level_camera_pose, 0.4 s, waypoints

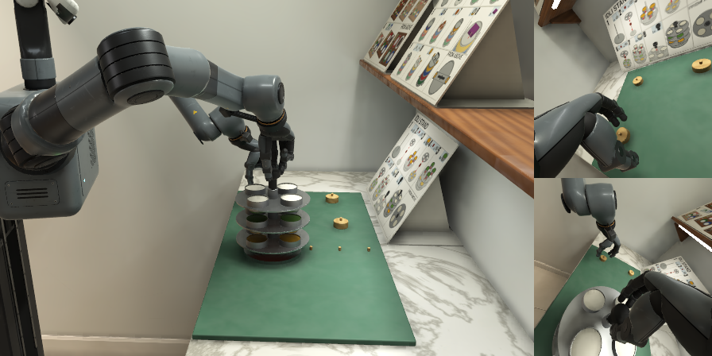R 13 345 1126, -1 100 0, 34 1 94, 39, tips 16 19 123, 26 75 125, 6 75 124, -13 40 66. L -18 459 1420, 0 100 0, -77 0 -63, 56, tips 17 -10 124, 27 -82 125, 6 -83 124, -13 -41 66. Base. Camera 561, 0 31 95, 100 0 0
R503586532499600500534501594039t500500500i500500500m500500500r500500500 L495615605500600500423500437056t500500500i500500500m500500500r500500500 B500500500

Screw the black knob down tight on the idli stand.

R504586531499600500462500592039r500500501 L496615605500600500423499437056t500501500
